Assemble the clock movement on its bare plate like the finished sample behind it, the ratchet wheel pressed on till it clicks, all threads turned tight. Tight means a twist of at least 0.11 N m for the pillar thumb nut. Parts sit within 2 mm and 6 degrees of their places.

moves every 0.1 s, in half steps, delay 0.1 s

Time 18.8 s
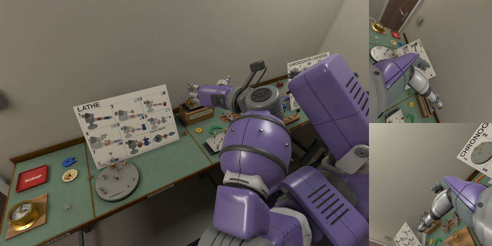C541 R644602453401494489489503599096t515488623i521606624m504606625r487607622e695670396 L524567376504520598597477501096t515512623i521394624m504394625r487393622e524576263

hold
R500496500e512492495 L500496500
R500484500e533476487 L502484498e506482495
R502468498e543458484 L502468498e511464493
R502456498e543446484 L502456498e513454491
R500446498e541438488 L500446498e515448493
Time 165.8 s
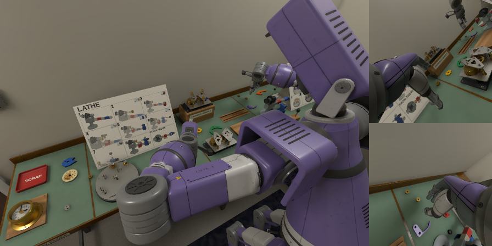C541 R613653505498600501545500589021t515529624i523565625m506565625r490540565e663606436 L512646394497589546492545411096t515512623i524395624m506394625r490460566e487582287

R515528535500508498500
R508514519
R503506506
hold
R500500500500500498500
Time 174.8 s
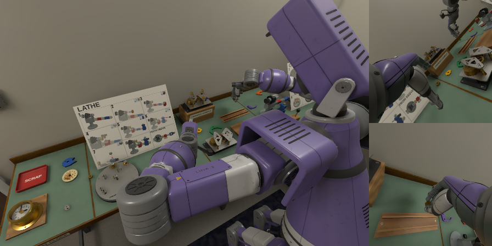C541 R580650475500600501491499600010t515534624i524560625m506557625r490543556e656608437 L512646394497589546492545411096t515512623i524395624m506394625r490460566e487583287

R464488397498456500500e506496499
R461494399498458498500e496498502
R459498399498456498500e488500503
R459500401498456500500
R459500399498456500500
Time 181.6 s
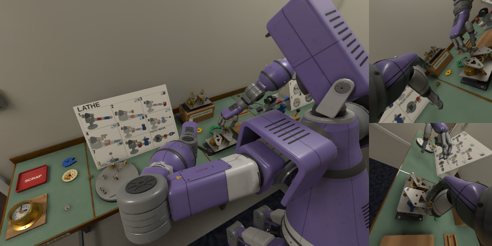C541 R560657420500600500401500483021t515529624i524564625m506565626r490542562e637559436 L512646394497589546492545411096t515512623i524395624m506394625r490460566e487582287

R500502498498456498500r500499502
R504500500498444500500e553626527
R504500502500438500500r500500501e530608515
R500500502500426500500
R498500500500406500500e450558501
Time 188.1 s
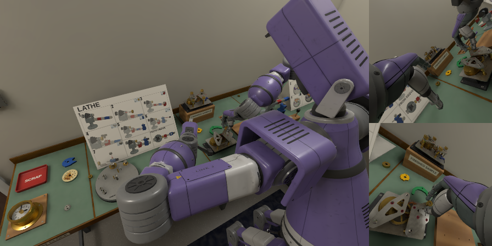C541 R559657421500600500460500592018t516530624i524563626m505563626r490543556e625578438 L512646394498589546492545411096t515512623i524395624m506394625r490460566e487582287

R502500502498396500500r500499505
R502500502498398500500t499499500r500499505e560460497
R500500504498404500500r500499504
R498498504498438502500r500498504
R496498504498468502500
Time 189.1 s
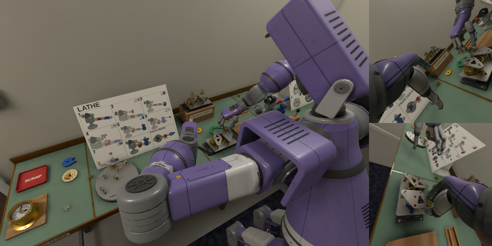C541 R560657421500600500400500499021t515529624i524565626m506565626r490540566e640562437 L512646394497589546492545411096t515512623i524395624m506394625r490460566e487582287

R500500500500484500500
R500500500500484498500e477472488
R502502500498484498500e475478488
R500502500498486500500e475478486
R487504487500484502500e516538517
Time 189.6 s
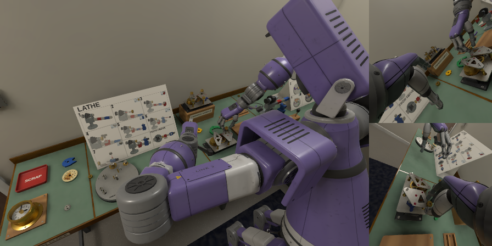C541 R560657421501600500401501485021t515529624i524565626m506565626r490540566e635556434 L512646394497589546491545411096t515512623i524395624m506394625r490460566e487582287

R487502487500484502500i499500500e581624547 Le500502500
R507498509500478500500e606650542
R514498521502462498500e574628521
R507500509502446498500t500502500e529598507
R500500500500438500500e498582500
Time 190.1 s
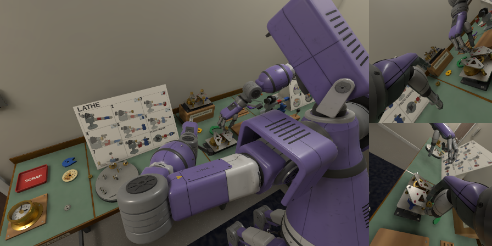C541 R559657421500600500407500464022t515528624i523565626m506565626r490540566e649580441 L512646394497589546491545411096t515512623i524395624m506394625r490460566e487582287

R498500502500424502500
R500502502500406500500
R498502500500396500500t500499500
R498500500500394500500e405512491
R498500500502394500500
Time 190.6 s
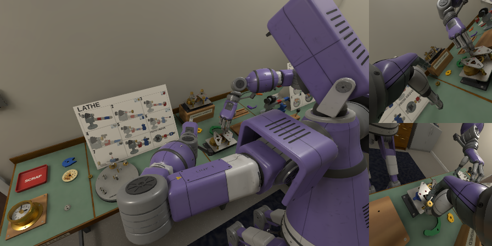C541 R559657421500600500456500410021t515529624i523565626m506565626r490540566e638596440 L512646394497589546492545411096t515512623i524395624m506394625r490460566e487583287

R498500500502400500500
R498500500502436500500e438492486
R500500502502474500500
hold
hold
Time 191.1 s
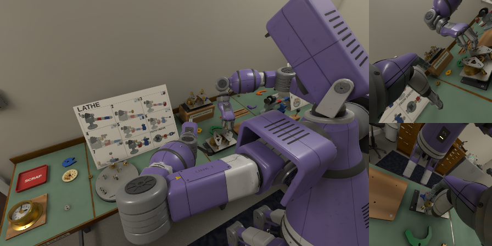C541 R559657421499600499524499403022t515528624i523565626m506565626r490540566e620596437 L512646394497589546492545411096t515512623i524395624m506394625r490460566e487582287

R500500500502500498500
hold
Rt500505500i500495500m500494500
hold
Rt500505500i500494500m500494500
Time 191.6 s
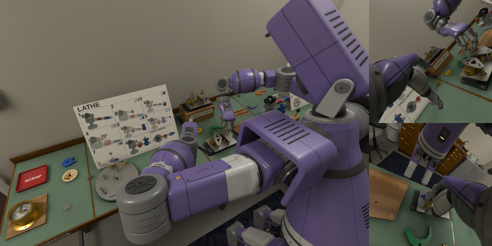C541 R559657421500600500524500403020t515529624i523564626m506564626r490540566e620595437 L512646394497589546492545411096t515512623i524395624m506394625r490460566e487582287

Rt501500500i500494500m500494500
Ri500494500m500499500
Rt500504499i500498499m500497498
Rt500512497i499497498m500496497r500500498
Rt501515496i499496498m500494497r500500497
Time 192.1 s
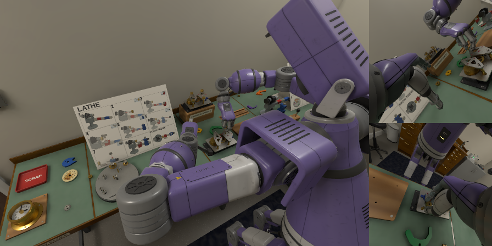C541 R559656421500600500524500403012t515531625i524557626m506559626r490540566e620595437 L512646394497589546492545411096t515512623i524395624m506394625r490460566e487582287

R500500502500520500500i499495498
R500500500500560500500i499494498m500493497r500500497
R502500500500592502500i499493497r500500497e586500520
R502500500500604502500t502514495i498492497m500492497
R502500500500604500500t502516494i498492497r500500497e593486512
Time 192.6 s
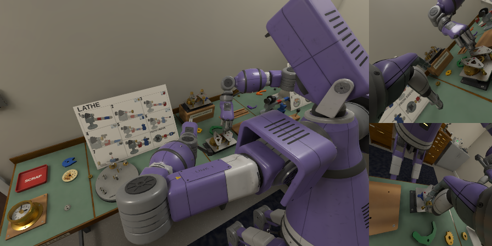C541 R559657421500600500485500401010t514534624i524558625m506559625r490540562e630596439 L512646394497589546492545411096t515512623i524395624m506394625r490460566e487582287

R500500500500606500500t503517494i498492497m499491496
R500500500500598502500r500501497e568464502
R502500500500582502500i498491497e544450500
R502500500500568502500r500501498
R500500500500564500500e510452499
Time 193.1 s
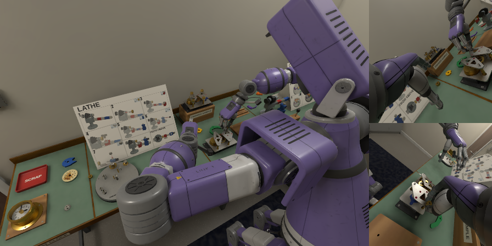C541 R559657421500600501413501451009t514535624i524558625m506558625r490541558e649588441 L512646394497589546491545411096t515512623i524395624m506394625r490460566e487582287

R502500498498564500500
R502500498498560500500r500501499
R500500498500560500500
R500502498500574500500e492536501
R500500498500592500500
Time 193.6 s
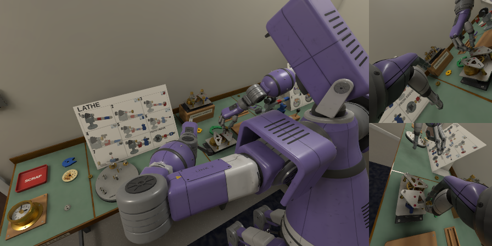C541 R559657421500600500400500506009t514535624i524558625m506558625r490542556e652584441 L512646394497589546492545411096t515512623i524395624m506394625r490460566e487582287

R498500498500606500500
R498500498500606500500e422538499
R498500498500606500500
R498500498502606500500e398534485
R498500498502606498500e396518477
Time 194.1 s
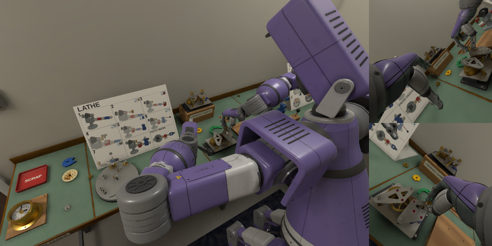C541 R559657421499600499444500583009t514535624i524558625m506558625r490542556e637594440 L512646394497589546492545411096t515512623i524395624m506394625r490460566e487582287

R498500498500606498500e393482474
R498500498500604498500e399452471
R498500498500604496500e409444468
R498498498500578496500t505516495i498490497r500501500e437458474
R498498498500534498500
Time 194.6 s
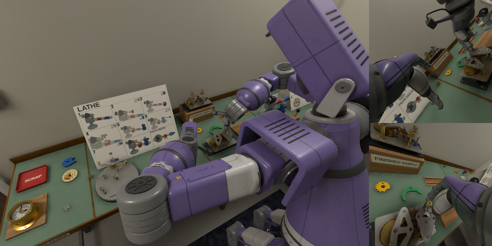C541 R559657421499600500537500593009t514535624i524558625m506558625r490542556e611589434 L512646394497589546492545411096t515512623i524395624m506394625r490460566e487582287

hold
hold
R500500498500498498500t502515495i498491496m500492497
R500500498500488498500t501507498i499496498m500497498
R500500498498452500500t500499500i500501500m500501500
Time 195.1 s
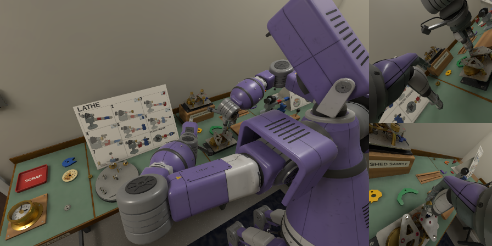C541 R559657421500600501550500587009t516534624i524558626m506558625r490543556e608587432 L512646394497589546492545411096t515512623i524395624m506394625r490460566e487582287

R500500500498416500500e542466518
R500500500500398500500t500498500i500501500m500501500
R500500500500398500500t500498500i500501500m500502500e568462522
R502500500500398500500t500496500i500504500m500504500
R502500500500398500500t499495500i500505500m500505500r500498504e590470520
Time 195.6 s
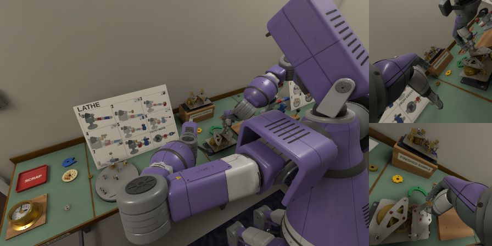C541 R559657421500600500480500598014t516532624i524561626m505561626r490543556e620579437 L512646394497589546492545411096t515512623i524395624m506394625r490460566e487582287

R502500500500396500500t499497500m501503500r500499505
R502500502500396500500r500499505e585472506
R502500502498398500500r500499505
R500500504498402500500r500499505e529446491
R500500504498432500500r500499504
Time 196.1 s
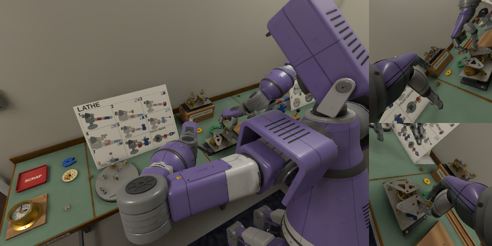C541 R559657421500600501408500539022t515528624i524565626m506565626r490541562e641571439 L512646394497589546492545411096t515512623i524395624m506394625r490460566e487582287

R498498504500466500500t500501500i500499499
R498500502500482500500
R498500502498484500500
R500500502498484500500
R500500502500484500500
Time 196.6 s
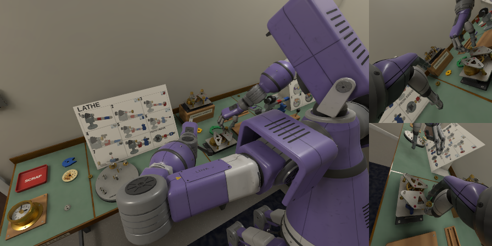C541 R559657421500600500400500501021t515529624i524564625m506565626r490541566e639561437 L512646394497589546492545411096t515512623i524395624m506394625r490460566e487583287

R500500500500484500500e481480490
R500500500500484500500
R504502498500484498500e475476486
R500500498500484498500e462468479
R492502501502484502500
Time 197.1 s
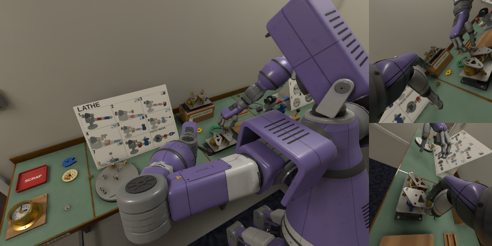C541 R560657421500600500401500485021t515529624i524564625m506565626r490541566e634555434 L512646394497589546492545411096t515512623i524395624m506394625r490460566e487582287

R494500503502482502500
R502500502500472498500e598624557 Le500498502
R502500504498456496500i500501501e631690566
R516494499491438495500e609688546 Le500496504
R514474501494428501500e560630517
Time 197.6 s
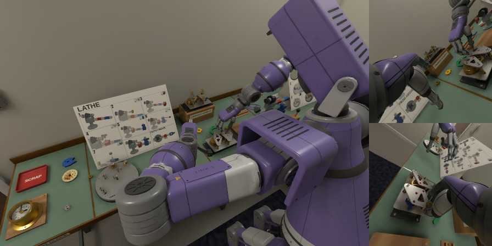C541 R557660421501600503405501469025t514526625i524566625m506565626r490541566e639569439 L512647393498589545492545411096t515512623i524395624m506394625r490460566e487582287

R510492495498420500500i500493499
R507504491500406496500i501490498
R509504489498394496500i503488497
R515504487498392496500i504487497e411522490
R521504484499388494500i506486497e402508483
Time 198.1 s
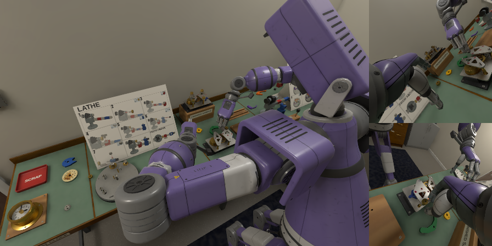C541 R556656423498600501453500412025t515529624i518573627m506565626r490541566e637592441 L511646394498589545492545411096t515512623i524395624m506394625r490460566e487582287

R521504490502390496500e406502479
R502500500502426498500i501499500
R496502500502468496500i500504501
Ri499505501
hold
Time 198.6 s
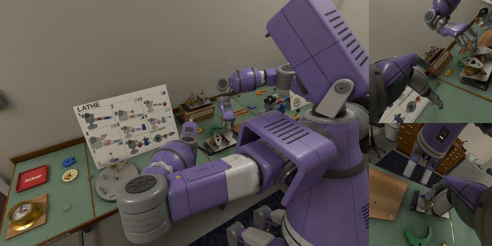C541 R559656421500600499523499403019t515529624i524561624m506565626r490541566e620593437 L512646394498589546492545411096t515512623i524395624m506394625r490460566e487582287

Rt500502500i500500501m500498500
R498502502t500505500i500497500m500494499
Ri500496500m500494500
Rt500505500i500495500m500495500
Rt500504500i500501500m499500500
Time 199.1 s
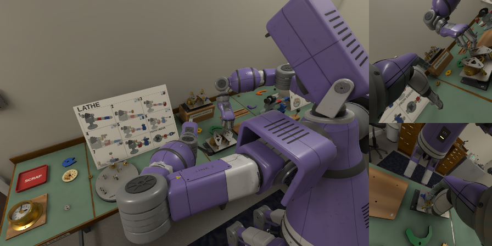C541 R559657422500600500524500403014t515533624i524562625m506561625r490541566e619593437 L512646394497589546492545411096t515512623i524395624m506394625r490460566e487582287

R500500500t500504499i500499500m500498499
Rt501510496i499496498m500495497r500500498
Rt502516494i498492497m500491496r500500497
R500500498500502500500
R502500500500534500500t502515495i499492498r500500497
R502500500500576500500r500500497e572498520
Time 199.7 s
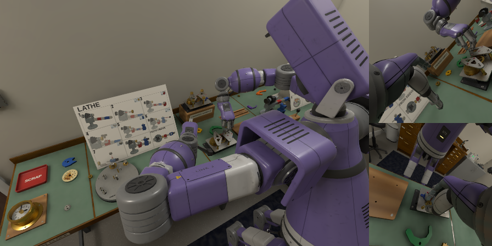C541 R559657421500600500521500402009t515535624i523560625m506558624r490541563e619593437 L512646394497589546492545411096t515512623i524395624m506394625r490460566e487582287

R502500500500600502500t502516495
R502500500500606502500r500500497e600486517
R502500500500606500500
R502500500498604500500e579462503
R502500498498590502500r500501498e554446499
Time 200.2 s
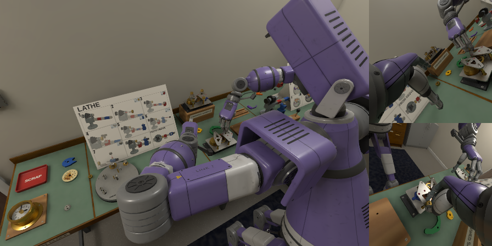C541 R559657422501600501434501424009t514535624i524559625m506558624r490541559e641590441 L512646394497589546492545411096t515512623i524395624m506394625r490460566e487582287

R502500498500568502500
R502502498500556502500e506442495
R502500498500554500500t503516494r500501499e504450496
R502500498500554500500e506476497
R500502498500554500500
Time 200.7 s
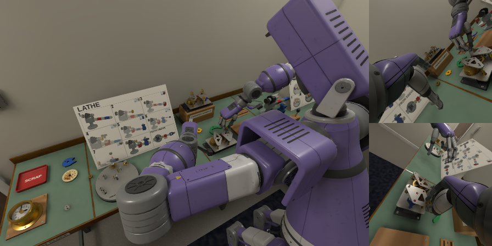C541 R559657422501600500403501475009t514535624i524560625m506558625r490542557e648576440 L512646394497589546492545411096t515512623i524395624m506394625r490460566e487582287

R500500498500554500500
R500500496500558500500
R500502496500576500500
R498500498500594500500e470552503
R498500498502604502500t505515495i498493497r499501499
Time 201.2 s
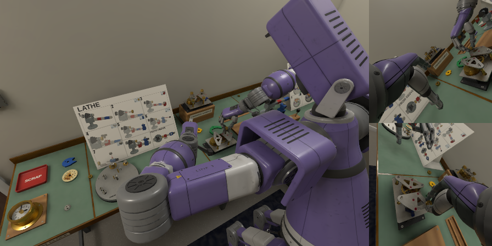C541 R560657421501600499406501535009t514536624i524560625m506559625r490542557e649583441 L512646394497589546492545411096t515512623i524395624m506394625r490460566e487582287

R498500498502606502500e415538496
R496500498500606500500
R496500500500606498500e398534483
R496500498502606498500e397518477
R496500498502608498500e397494471
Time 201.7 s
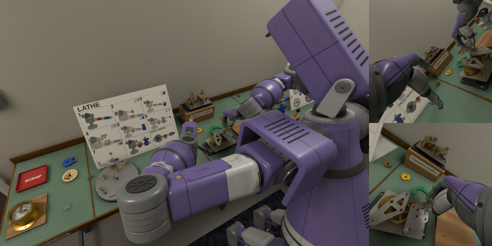C541 R559657421500600499475501597009t515535624i524560625m506558624r489543556e630593439 L512646394497589546492545411096t515512623i524395624m506394625r490460566e487582287

R496500500502608498500e405468469
R496498500502600498500e419454469
R496498500502564498500e450466478
R498498500500524500500t511516495m500494498
R498498502500506500500
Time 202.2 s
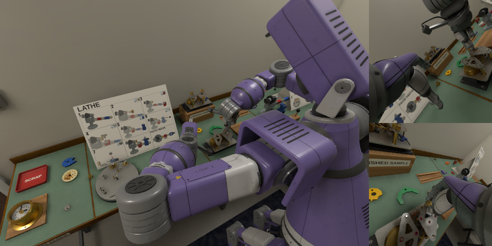C541 R559657421500600500549500587008t510536623i524560625m506558625r489543556e609587432 L512646394497589546492545411096t515512623i524395624m506394625r490460566e487582287

hold
hold
R498500500
hold
hold
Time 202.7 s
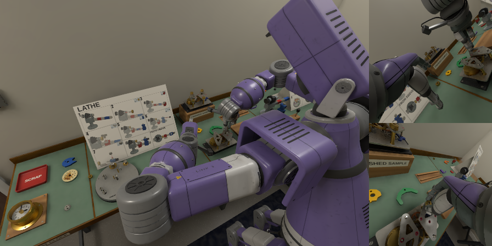C541 R559657421500600500551500586009t515535624i524560625m506558625r489543556e608587432 L512646394497589546492545411096t515512623i524395624m506394625r490460566e487582287

hold
R498500502500496500500t504513495m499495498
R496500504500486500500t502506498i499497499m500498499
R496500504500452500500t500499500i500501500m500501500
R498500502500418500500t500499500e542466518
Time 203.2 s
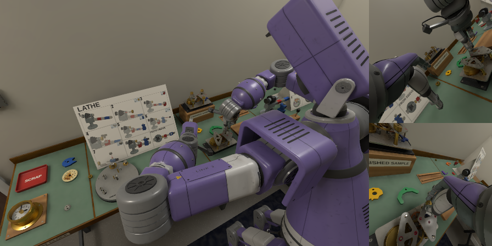C541 R559657421500600500543500590010t516535624i524561625m506558625r489543556e609586433 L512646394497589546492545411096t515512623i524395624m506394625r490460566e487582287

R498500502500400498500t500499500i500502500m500502500
R500500500500394498500t500498500i500503500m500502500e570462524
R502500500500396500500t500497500i500504500m500503500
R502500500500394500500i500501500e592470520
R502500502500396500500t499497500
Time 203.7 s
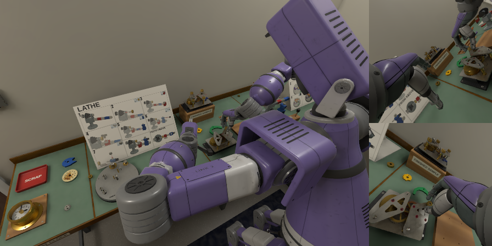C541 R559657421500600500453500588017t516531624i524565625m506562625r489543556e625578438 L512646394498589546492545411096t515512623i524395624m506394625r490460566e487582287

R502500502500396500500e585470506
R502500502500394500500m500501500r500499502
R502500502500404500500e529446489
R500500504498432500500r500499503
R498498504498466500500m500501500r500499503
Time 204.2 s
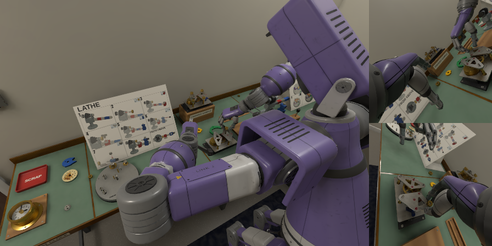C541 R560657421500600501401500516020t515529624i524564625m506564625r489542557e642568439 L512646394497589546491545411096t515512623i524395624m506394625r490460566e487582287

R498500502498482500500i500501500r501499504
R500498502500484500500r501499504
R500500500500484500500r500499504
R498500500500484500500r500499504e487484493
R500500500500484500500
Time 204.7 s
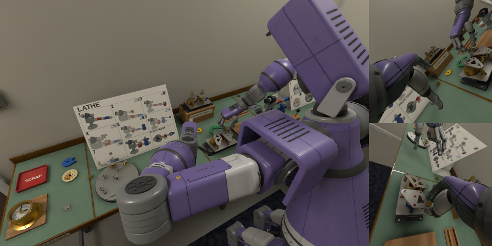C541 R559657421500600500400500497021t515529624i524565625m506565625r490541563e638560436 L512646394497589546492545411096t515512623i524395624m506394625r490460566e487582287

R500500500500484500500r500500502
R502500500500484498500e475474486
R502502498498484498500e475482486
R494500501500486502500e500508502
R494500503502484502500e543554526
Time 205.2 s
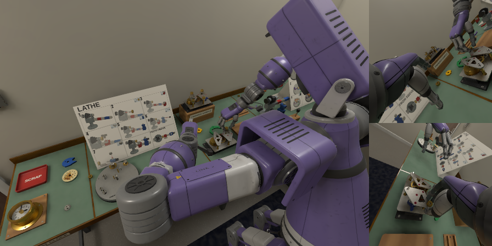C541 R559657421500600500402500482021t515529624i524565625m506565625r490540566e633554433 L512646394497589546492545411096t515512623i524395624m506394625r490460566e487582287

R500502502500476500500e572596540
R504502502500462498500e571616534
R504500502500450500500e544608520
R502500502500446500500e521596510
R500500502500434500500
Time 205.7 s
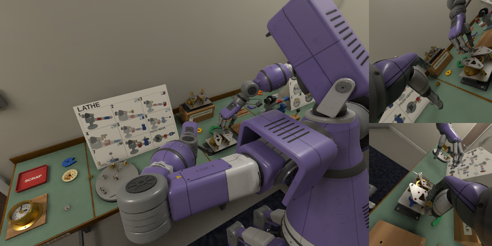C541 R559657421500600500412500452021t515529624i524565625m506565625r490541566e646577440 L512646394497589546491545411096t515512623i524395624m506394625r490460566e487582287

R500502502500416500500
R498500500500400500500
R498500500500396500500e413524492
R498500498500394500500
R498500500502396500500e402504479
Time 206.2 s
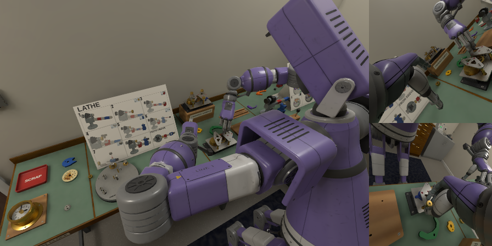C541 R559657422500600499478499403021t515529624i524565625m506565625r490541566e634592440 L512646394497589546492545411096t515512623i524395624m506394625r490460566e487582287

R498500500502420500500
R498500500502458498500
hold
hold
hold
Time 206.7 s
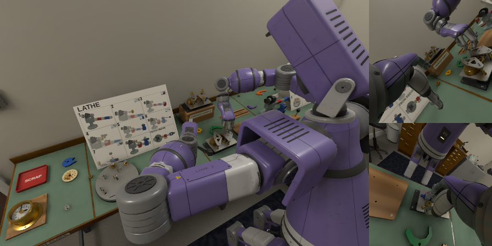C541 R559657421500600499524499403021t515529624i524565625m506565625r490541566e619593436 L512646394497589546492545411096t515512623i524395624m506394625r490460566e487582287

Rt500505500i500496500m500495500
hold
Ri500496500m500495500
Rt500504500i500496500m500495500
Rt500499500i500496500m500499500
Rt500502499i500499500m500498499
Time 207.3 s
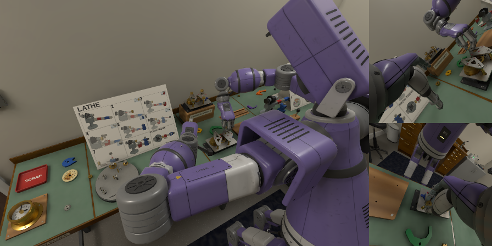C541 R559657421500600500524500403013t515533624i524561625m506560626r490541566e619593436 L512646394497589546492545411096t515512623i524395624m506394625r490460566e487582287

Rt501509497i499497499m500496498r500500499
Rt501515495i498495498m500493497r500500497
R502500502500524502500t501512496i499495498m500494497
R502500500500566502500t501511497m500493497r500500497e562496518
R502500500500594500500r500500497
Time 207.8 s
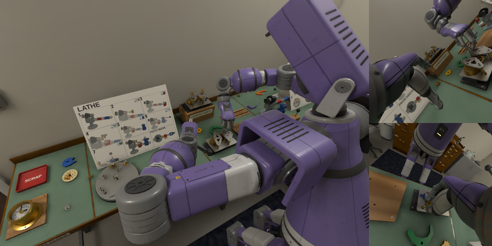C541 R559657422500600500511500401010t515535624i524560625m507559625r490541563e621593437 L512646394497589546492545411096t515512623i524395624m506394625r490460566e487582287

R502500502500602500500t501512496i499494498m499493497e594488517
R502500502500606500500t502514496m499492497r500500497
R502500500500608500500t502516495i498493498m499491496r500501497e585466506
R502500500498596502500e558448501
R502500500498574502500r500501498
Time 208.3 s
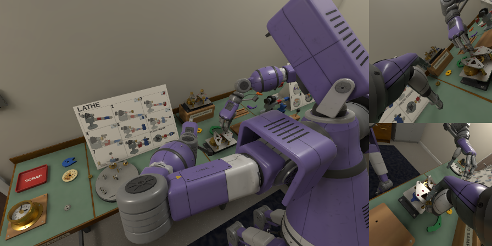C541 R559657422501600501425501433009t514535624i524560625m506558625r490541558e644588441 L512646394497589546492545411096t515512623i524395624m506394625r490460566e487582287

R500500500500560502500i499492497r500501498
R500500498500554500500
R502500498500552500500e500462496
R502500496498552500500e516506501
R500500496498552500500e524546504
